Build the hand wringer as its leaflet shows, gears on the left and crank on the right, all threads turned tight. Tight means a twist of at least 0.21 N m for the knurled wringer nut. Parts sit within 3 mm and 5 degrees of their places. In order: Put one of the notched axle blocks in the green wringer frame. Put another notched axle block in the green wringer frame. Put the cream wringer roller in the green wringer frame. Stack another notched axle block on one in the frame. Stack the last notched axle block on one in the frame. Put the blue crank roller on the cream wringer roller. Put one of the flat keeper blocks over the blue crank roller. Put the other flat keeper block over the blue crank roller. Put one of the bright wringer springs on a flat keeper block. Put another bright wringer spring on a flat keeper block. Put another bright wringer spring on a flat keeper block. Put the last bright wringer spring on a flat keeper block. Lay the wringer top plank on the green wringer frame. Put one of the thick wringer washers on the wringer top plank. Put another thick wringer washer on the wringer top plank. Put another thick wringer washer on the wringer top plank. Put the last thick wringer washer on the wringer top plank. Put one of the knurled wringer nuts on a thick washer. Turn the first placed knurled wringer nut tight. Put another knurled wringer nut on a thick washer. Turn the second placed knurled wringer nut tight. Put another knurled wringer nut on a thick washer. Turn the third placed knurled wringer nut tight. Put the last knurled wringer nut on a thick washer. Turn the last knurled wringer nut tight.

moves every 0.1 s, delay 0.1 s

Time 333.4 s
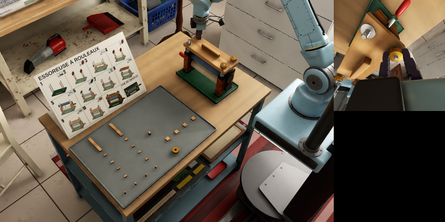C551 R538744553500600500498500600026e604652528

R494500502500555500500
R495500503500556500500e490501490
R496500504500557500500
R497500505500558500500
R498500505500558500500
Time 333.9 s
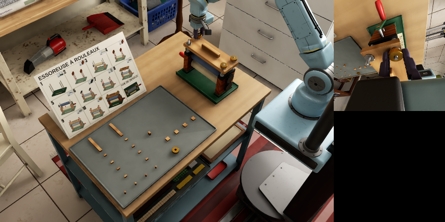C551 R535744555500600500586500551026e598652522

R499500506500557500500
R501499506500557500500
R502499506500558500500
R503499505500557500500
R504499504500557500500
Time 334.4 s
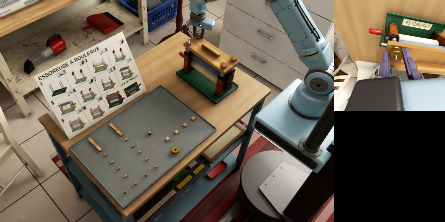C551 R535744558500600500585500447026e592653515

R505499503500557500500
R506499502500556500500e494500490
R505499501500549500500
R504499500500540500500
R503499500500525500500
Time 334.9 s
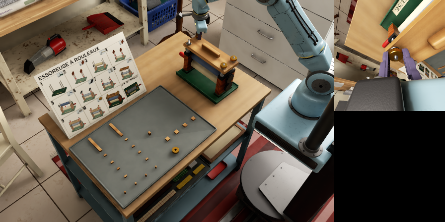C551 R538744559501600500503500400026e588653509

R501499500
hold
hold
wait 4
R501498500500508500500
R502498500500515500500
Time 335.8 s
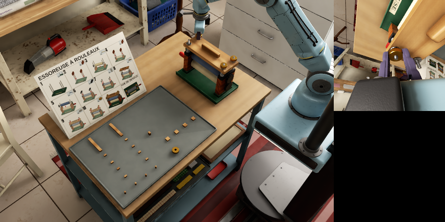C551 R538744559501600500488500401026e587653507

R503498499500523500500
R503498499500528500500
R503498498500525501500
R502499498500518501500
R501499499499511500500
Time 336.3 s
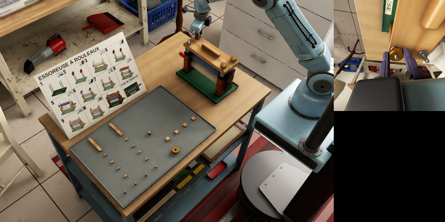C551 R540744559500600501453501412028e586653504

hold
R500499499500501500500
hold
hold
R500499500500500500510
